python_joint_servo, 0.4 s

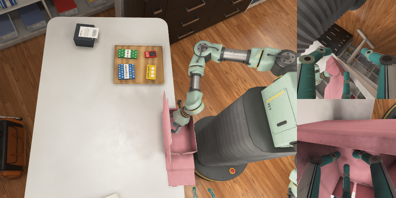R joints 71 27 -94 106 -151 82 93, 505 -36 885, 32 21 -93, -83 53 -17, 36, tips 0 -26 147, 23 13 147, -22 13 147. L joints 10 51 -20 72 -96 101 29, 371 320 819, -1 -87 -49, 25 48 -84, 84, tips 0 50 147, 43 -25 146, -44 -25 147. Torso joints 437. Base. Camera 746 259 2100, -9 -35 -93, -100 5 8
right.servo_j([1.232, 0.466, -1.634, 1.856, -2.639, 1.425, 1.621])
right.gripper.move(0.036)
right.move_thumb(0.000, -0.026, 0.147)
right.move_index(0.023, 0.013, 0.147)
right.move_middle(-0.022, 0.013, 0.147)
left.servo_j([0.179, 0.886, -0.354, 1.264, -1.676, 1.756, 0.512])
left.gripper.move(0.084)
left.move_thumb(0.000, 0.050, 0.147)
left.move_index(0.043, -0.025, 0.146)
left.move_middle(-0.044, -0.025, 0.147)
torso.move(0.437)
base.move(0.000, 0.000, 0.000)

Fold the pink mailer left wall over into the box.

right.servo_j([1.211, 0.464, -1.639, 1.844, -2.651, 1.409, 1.628])
right.gripper.move(0.053)
right.move_index(0.045, 0.027, 0.152)
right.move_middle(-0.022, 0.013, 0.146)
left.servo_j([0.222, 0.798, -0.403, 1.234, -1.723, 1.693, 0.557])
left.move_index(0.043, -0.026, 0.147)
